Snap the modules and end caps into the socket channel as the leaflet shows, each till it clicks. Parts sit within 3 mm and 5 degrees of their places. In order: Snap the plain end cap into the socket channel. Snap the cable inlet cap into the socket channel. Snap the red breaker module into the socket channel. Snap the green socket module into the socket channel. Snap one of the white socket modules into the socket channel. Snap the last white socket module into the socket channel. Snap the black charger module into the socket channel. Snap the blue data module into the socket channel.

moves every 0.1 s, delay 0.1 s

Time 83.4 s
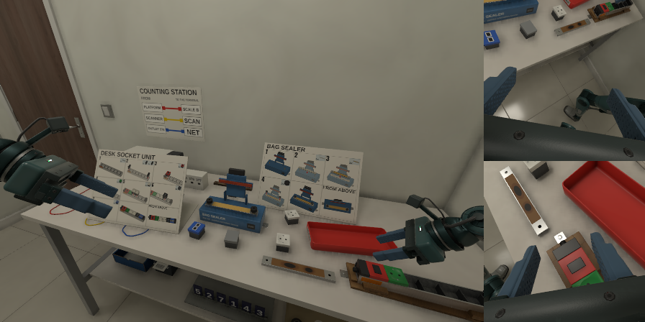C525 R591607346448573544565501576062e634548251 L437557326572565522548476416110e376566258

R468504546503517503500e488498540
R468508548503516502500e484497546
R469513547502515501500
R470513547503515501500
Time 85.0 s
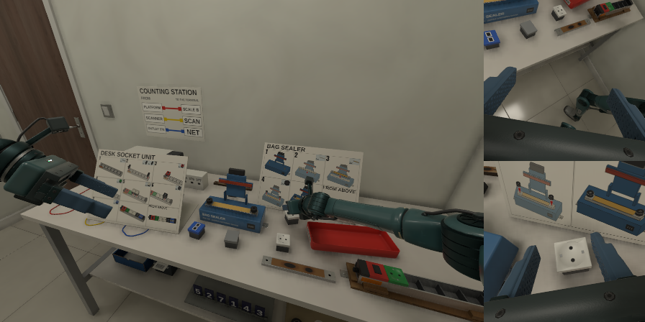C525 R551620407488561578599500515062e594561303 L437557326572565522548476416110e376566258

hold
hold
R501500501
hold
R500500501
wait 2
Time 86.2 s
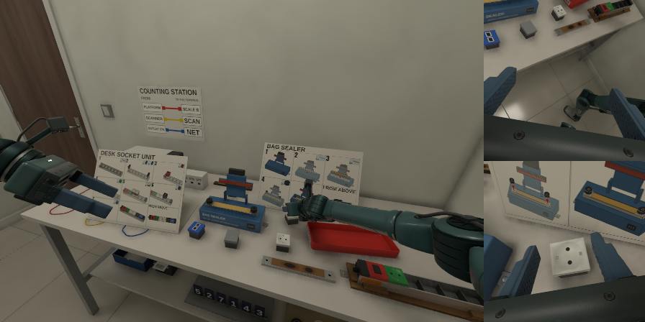C525 R552624409489562578599500515062e591563304 L437557326572565522548476416110e376566258

R500513501
hold
R500502500
hold
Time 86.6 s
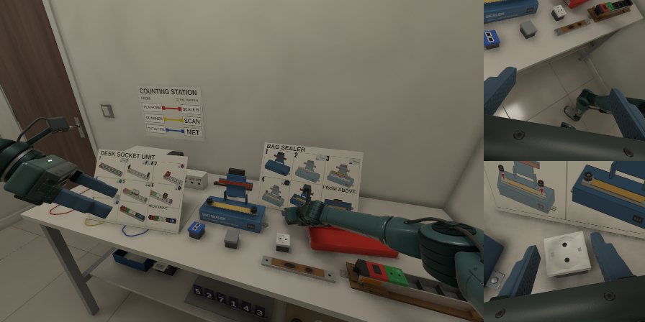C525 R552630409489562578599500514062e588567304 L437557326572565522548476416110e376566258

R500500500500500500494
R500500500
hold
R500501500500500500494
hold
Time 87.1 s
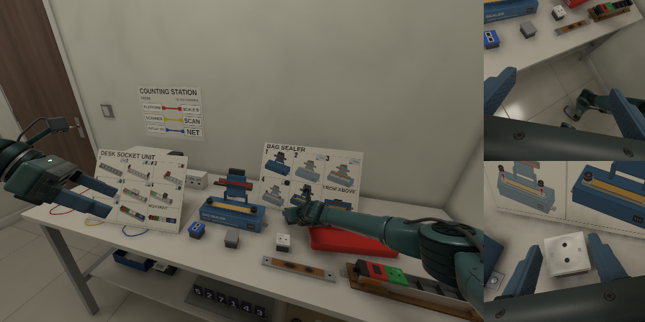C525 R552630409489562578599500514056e588567304 L437557326572565522548476416110e376566258

R500500500500500500494
hold
hold
hold
R500500500500500500494
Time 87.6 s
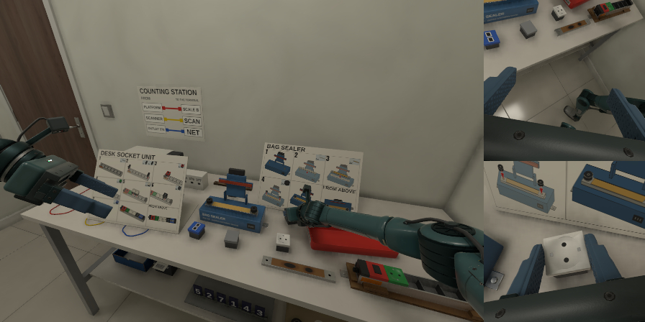C525 R552630409489562578599500514048e588567304 L437557326572565522548476416110e376566258

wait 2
R500492500
R501483499501498500500
R504472496501494501500
R507466491502490501500e526473493
R513467485502487501500e532469487
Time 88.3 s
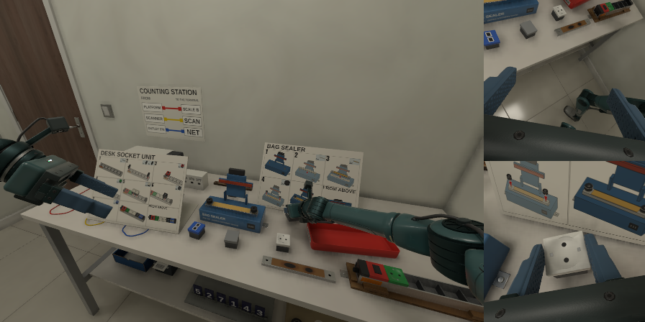C525 R552623409486561578598500518048e592563303 L437557326572565522548476416110e376566258

R519473479501485500500e534470482
R523482475500486500500
R525490474500488500500e530487478
R527497471499488500500e532504471
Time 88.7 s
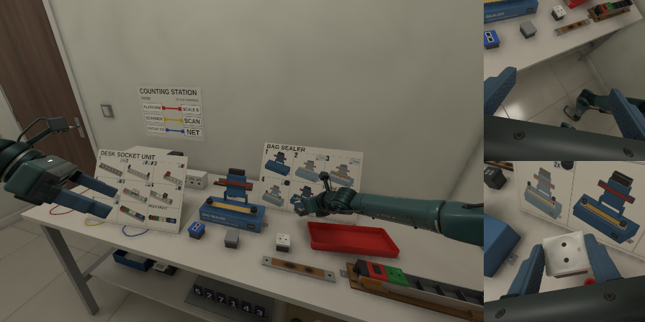C525 R559612401471560575593500536048e605551297 L437557326572565522548476416110e376566258

R530500467499487500500e534517464
R533500464499486500500e532519460
R535499462500485500500
R535498461500484500500
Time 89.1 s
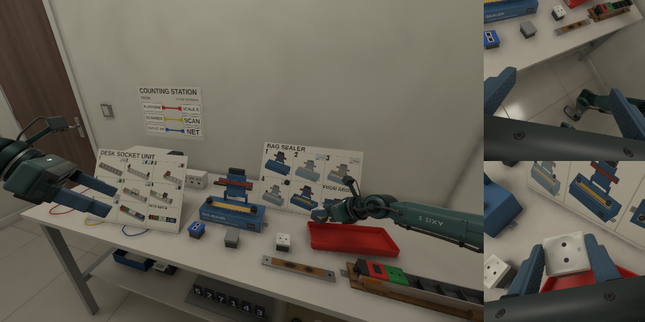C525 R572611388458561568585500552048e619555283 L437556326572565522548476416110e376566258

R536498461499484499500
R535496461499484500500
R536495461500483500500
R537496461500483500500
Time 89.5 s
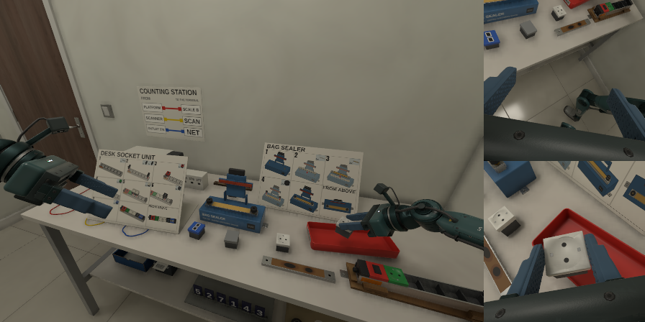C525 R586610371444561557571500570048e627557268 L437557326572565522548476416110e376566258

R537498461499484500500
R536500460499484500500
R536504460499484500500
R535507461499484499500
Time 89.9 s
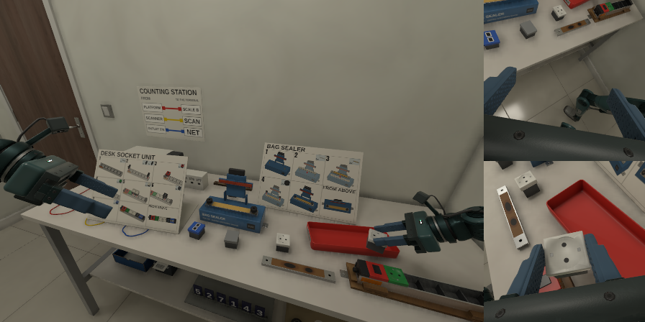C525 R601608355433560543553500585048e631555260 L437557326572565522548476416110e376566258

R531511464498485499500
R525511470498487499500
R517510478499491500500
R510508486499494500500
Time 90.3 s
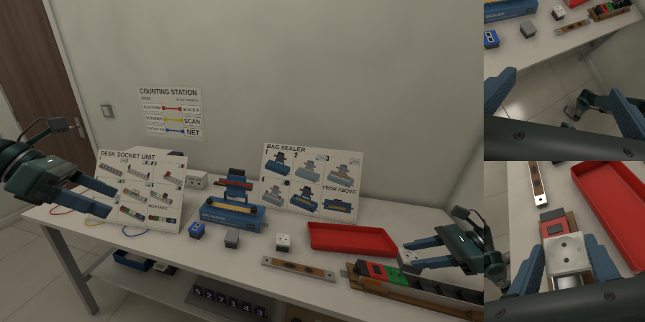C525 R614612341426561527534500594048e631555258 L437557326572565522548476416110e376566258

R504505493
hold
hold
hold
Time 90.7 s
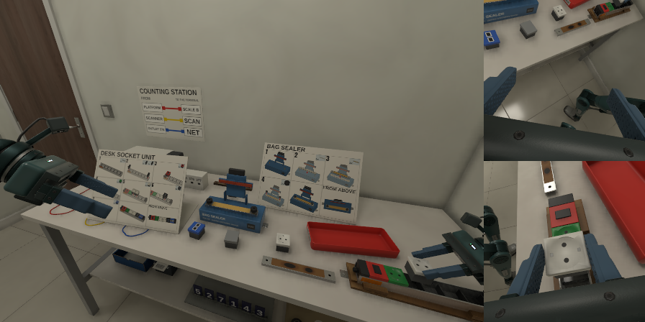C525 R617614337424561523529500596048e631556259 L437557326572565522548476416110e376566258

R501506500501500499500
R501513500502500498500
R500517499
R500518500
R500517500
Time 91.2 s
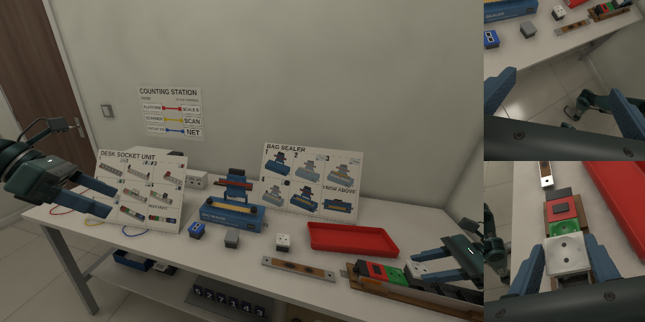C525 R617618337426562524529498596048e631557259 L437557326572565522548476416110e376566258

R500516500
R500516500
R500516500
R500518500
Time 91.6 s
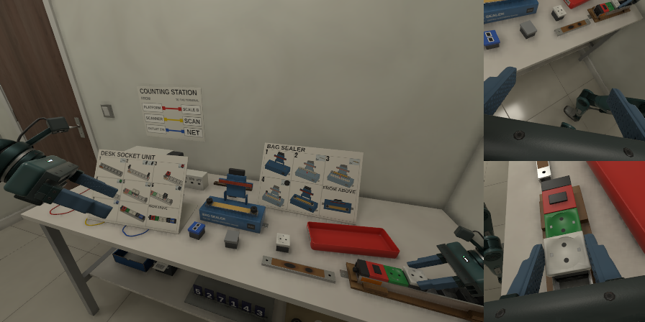C525 R617624337425562525530498595048e630561261 L437557327572565522548476416110e376566258

R500517499
R500514499
hold
hold
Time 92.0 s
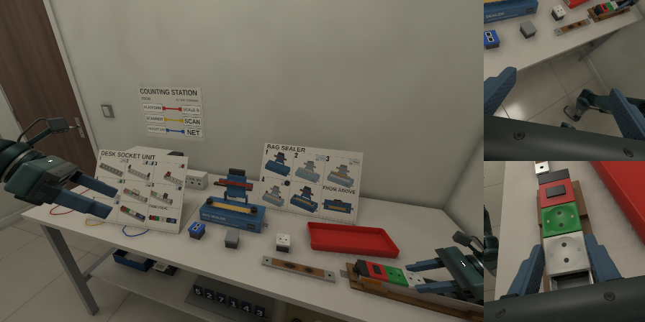C525 R618627338425561525530497595048e629563263 L437557327572565522548476416110e376566258

R499506499
R499501499
R499498499
R500496499
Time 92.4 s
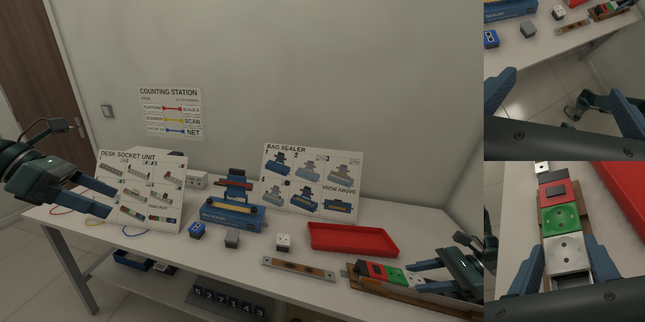C525 R617627337425561525530498595048e629562262 L437557326572565522548476416110e376566258

R500496500
R500496500
hold
hold
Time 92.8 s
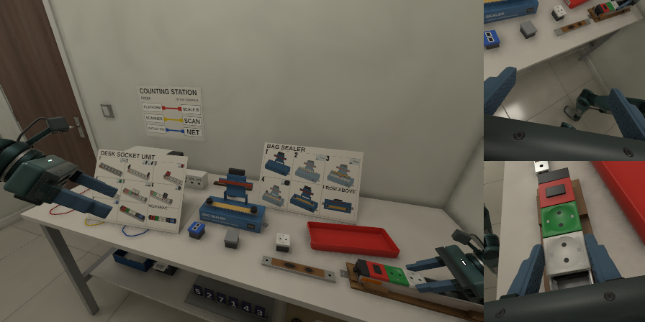C525 R617627337426563524530498595048e629561261 L437557326572565522548476416110e376566258

hold
hold
R499502500
R499505500e499501505
R500503499e500499504
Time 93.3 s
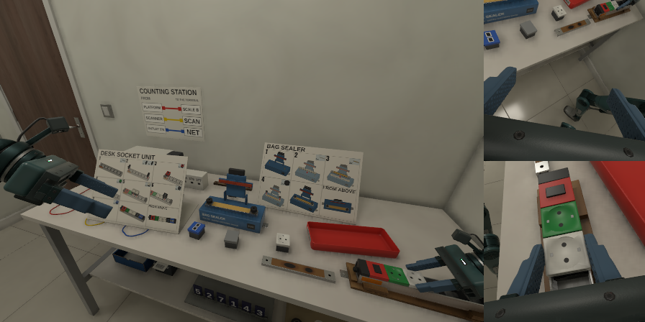C525 R617627337426562524530498595048e629561262 L437557326572565522548476416110e376566258

R500500500500500500514
hold
hold
hold
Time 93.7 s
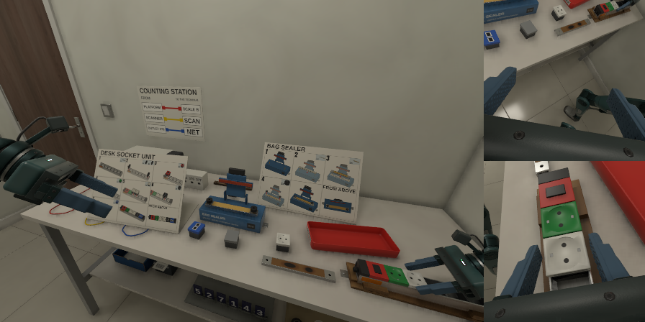C525 R617627337425562525530498595062e629561262 L437557326572565522548476416110e376566258

R500499500
R500494500
R500487500
R497484501
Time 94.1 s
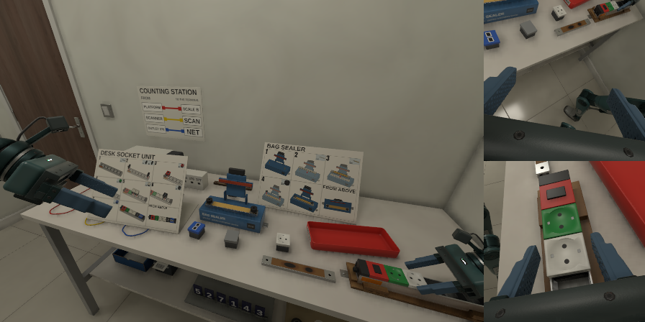C525 R617625337425562525530498595062e629560262 L437556326572565522548476416110e376566258

R492484504
R481485510
R470486515500499500500
R460489519
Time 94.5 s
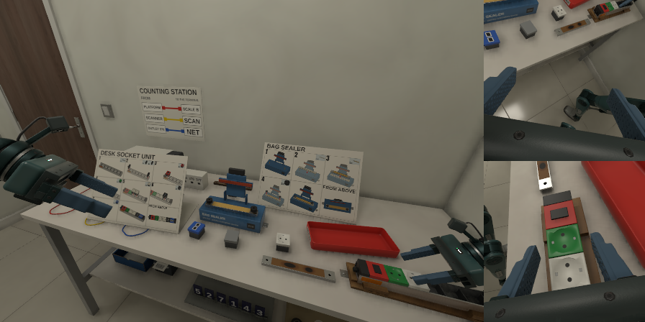C525 R612619340426562524530498596062e631557260 L437556326572565522548476416110e376566258

R454494522500499499500
R452498523499499499500
R451501523499498500500
R452502523
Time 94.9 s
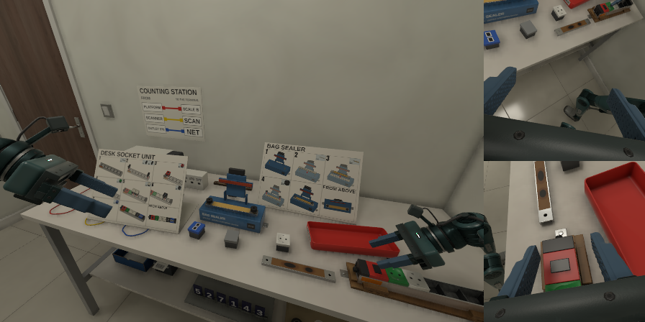C525 R592616349426563522528499596062e629558264 L437557326572565522548476416110e376566258

R452503523500499499500
R452503522500499499500
R452503522500499499500e483504527
R452503522500499499500
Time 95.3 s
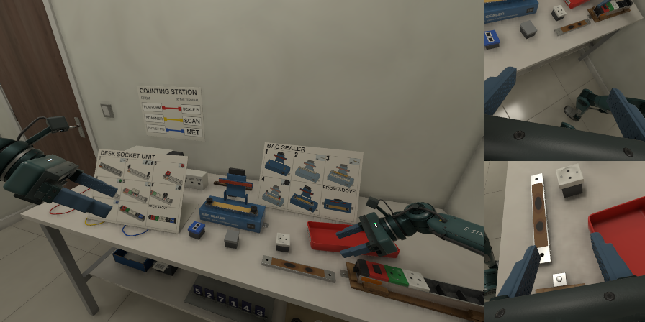C525 R572617358426564520526499597062e623562274 L437557326572565522548476416110e376566258

R452502523500499499500
R452503523500499499500
R453502522500499499500
R457502520
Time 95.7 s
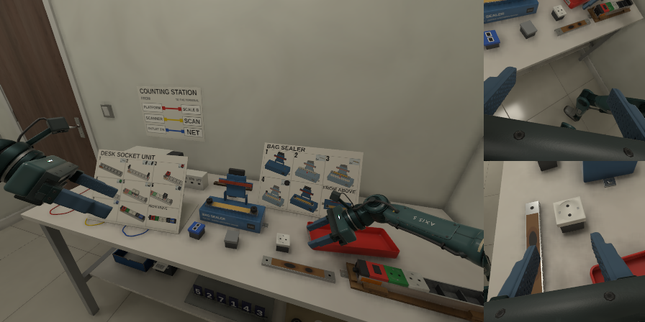C525 R552619368426565518524499597062e614564286 L437557326572565522548476416110e376566258

R463502517500499500500
R473502512
R483501508
R492501504500500499500
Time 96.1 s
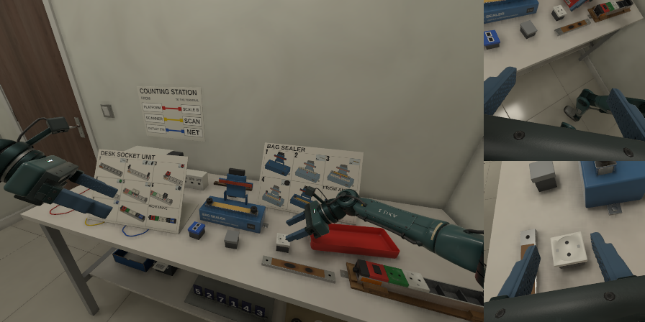C525 R538620374426565517522500597062e604567295 L437557326572565522548476416110e376566258

hold
hold
hold
R498506500
R496513500
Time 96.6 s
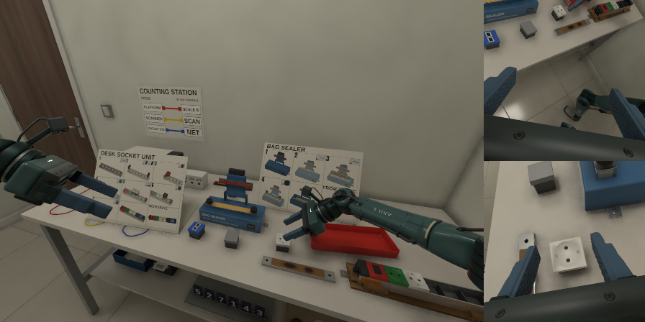C525 R537620374427566517522500597062e602567296 L437557326572565522548476416110e376566258

R495518500
R495518500
R497516500
R498512500
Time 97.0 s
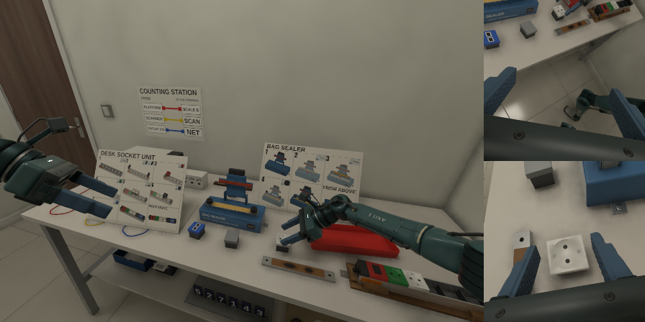C525 R535626374427566517522500597062e599570297 L437557326572565522548476416110e376566258

R500507500
hold
hold
R500500500500500500494
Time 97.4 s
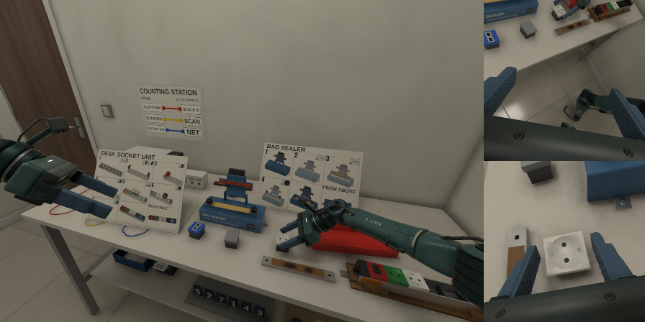C525 R534629375427566517522500597062e598572297 L437557326572565522548476416110e376566258

hold
R500500500500500500494
R500500500500500500494
R500500500500500500494
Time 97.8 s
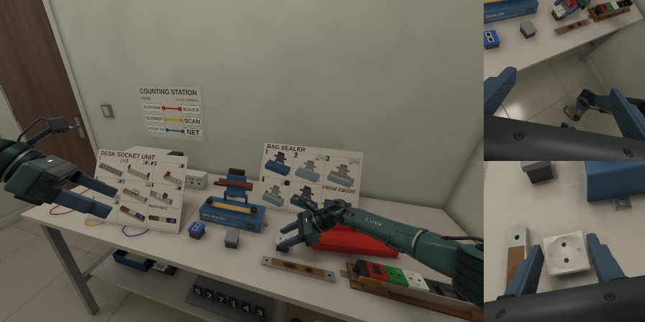C525 R534629375427566517522500597052e598572297 L437557326572565522548476416110e376566258

R500500500500500500494
hold
hold
R500500500500500500494
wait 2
R503493499
R507484497
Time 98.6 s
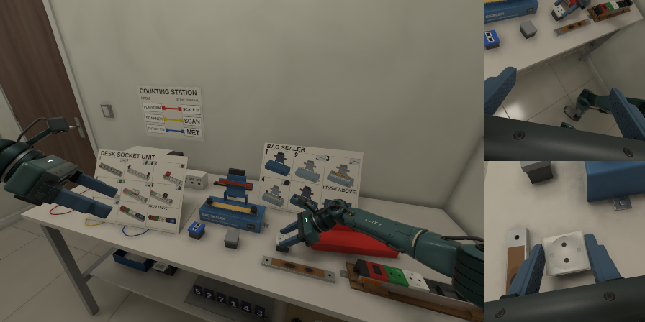C525 R534629375427566517522500597048e598572297 L437557326572565522548476416110e376566258

R518475492
R528471487500501501500e529481484
R538471484
R543475480500501501500
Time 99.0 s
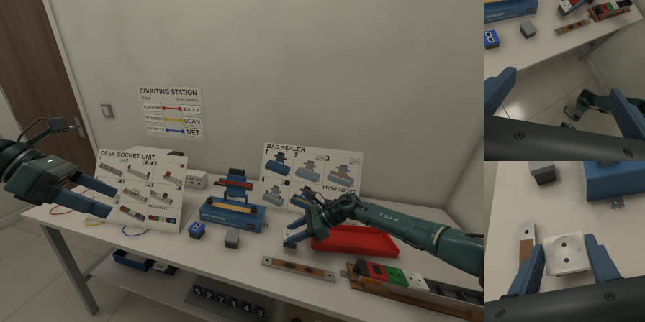C525 R541621371427566518523499597048e606566293 L437557326572565522548476416110e376566258

R547481479499501501500
R549485478
R550490477500501501500
R551493478
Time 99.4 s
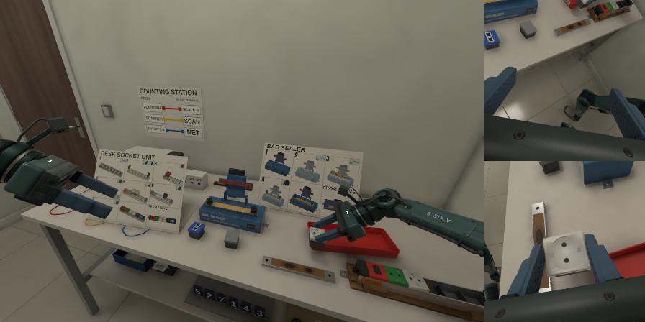C525 R560612363426565519525500597048e619561281 L437557326572565522548476416110e376566258

R552495478500501500500
R551495478499501500500
R551496477499501500500
R551497478
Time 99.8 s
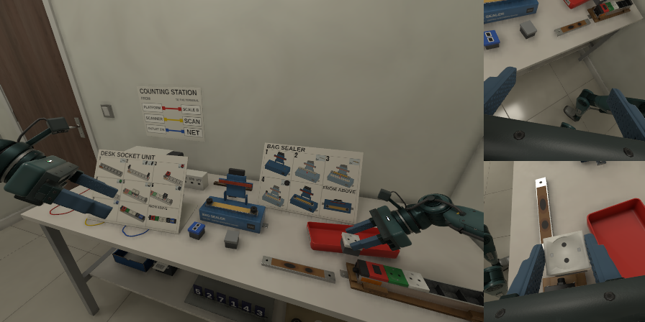C525 R582609354426565520527500596048e627558269 L437557326572565522548476416110e376566258

R552499478500501500500
R551501477
R551503477499501500500
R551506478499501499500
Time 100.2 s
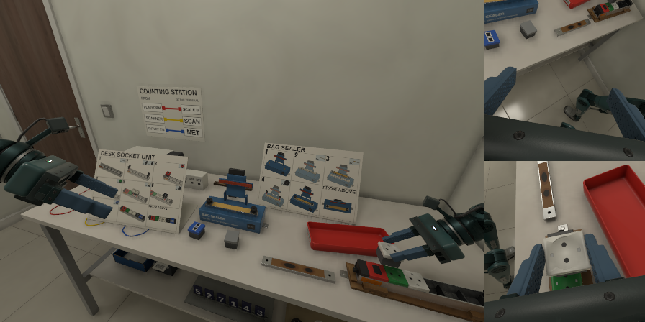C525 R603609344427564521528500596048e631555261 L437557326572565522548476416110e376566258

R546509480
R540510483500501499500
R529508487
R518506492
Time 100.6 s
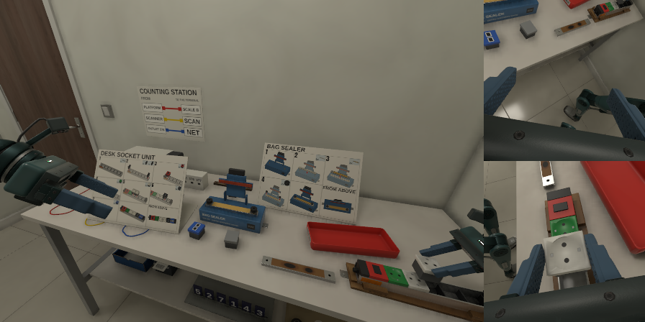C525 R623612336427565522529500596048e631556259 L437557326572565522548476416110e376566258

R509504496
hold
hold
hold
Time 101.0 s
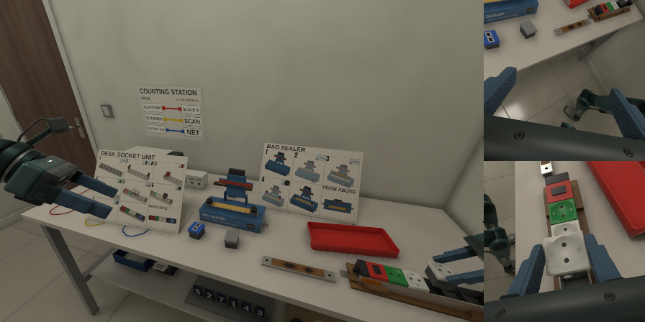C525 R628614334428565522529500596048e631557260 L437557326572565522548476416110e376566258

hold
hold
R499499501
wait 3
R500507499501501499500
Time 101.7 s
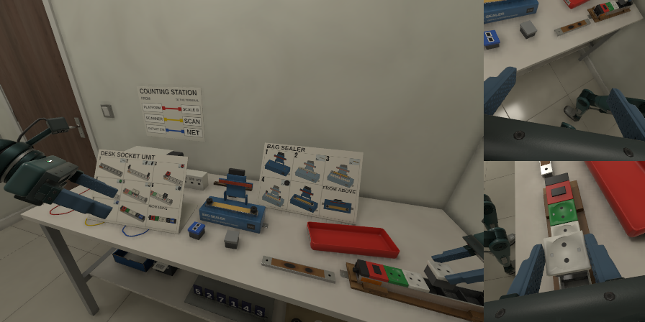C525 R628614334428565522529500596048e631556260 L437557326572565522548476416110e376566258

R500513498
R500517498
R500518500
R500517500
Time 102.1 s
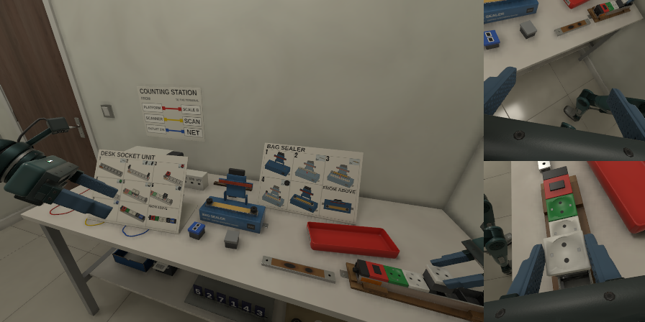C525 R628618334428566524530499595048e631558260 L437557326572565522548476416110e376566258

R500516500
R500516499e497505508
R500518499
R499518499
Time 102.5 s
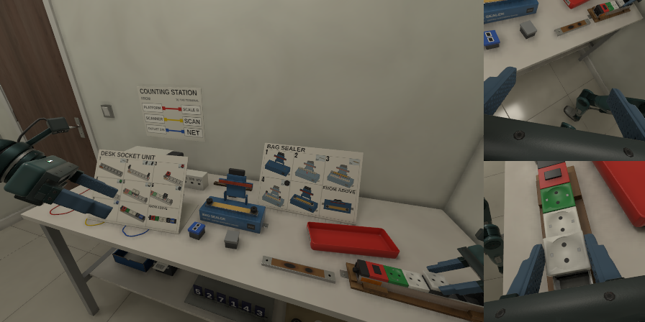C525 R628624334428565525531498595048e629560263 L437557327572565522548476416110e376566258

R499517499
R499514499
R499511499499499499500
hold
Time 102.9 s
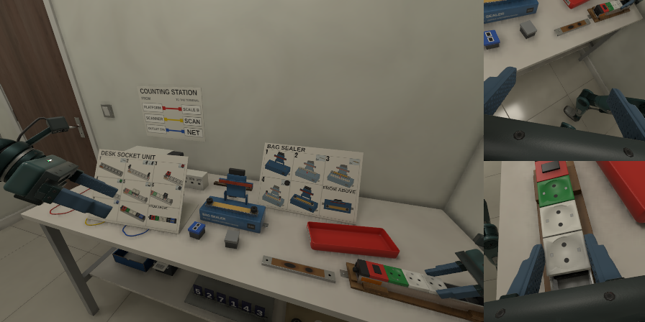C525 R629627334428565525531498595048e629562265 L437557327572565522548476416110e376566258

hold
R499505499
R499501499
R499498499
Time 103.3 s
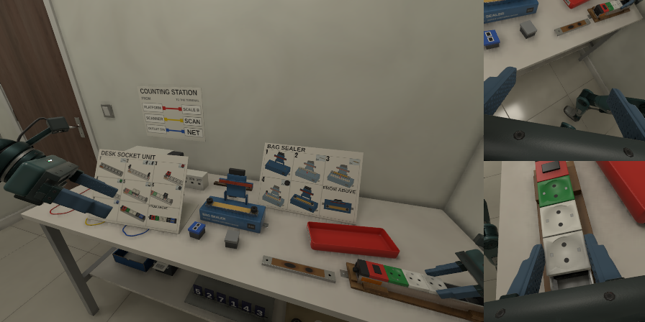C525 R629627334428565525531498595048e629562265 L437557327572565522548476416110e376566258

R499496499
hold
R499496499
hold
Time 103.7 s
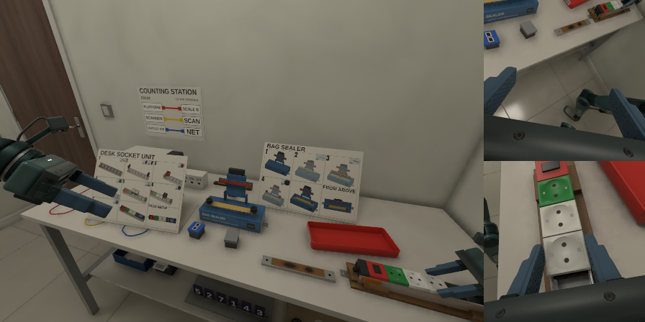C525 R628626334429566524530498595048e629561263 L437557326572565522548476416110e376566258

hold
R500501499
R500504499
R499503499
